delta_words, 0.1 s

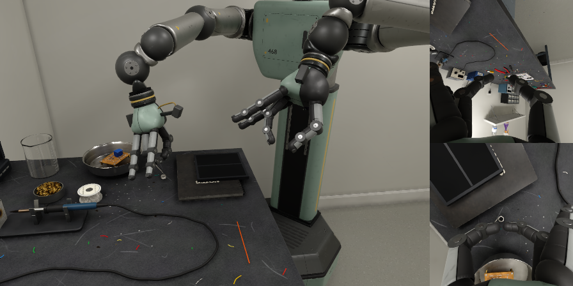R -128 385 698, 26 95 -16, -33 -7 -94, 3, tips 0 -11 129, 23 101 131, 0 10 130, -23 101 131. L 130 255 549, -42 73 -54, 82 4 -58, 26, tips 0 23 145, 23 -103 129, 0 -21 147, -23 -99 133. Camera 433, 0 43 90, 100 0 0

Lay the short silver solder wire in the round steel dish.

R down 10 near 2 tipaway 2 cw 3 tipleft 2 open 18t500490500i500502498m500509500r500502498 L right 0 close 1t500501500i500500500m500501500r500497497
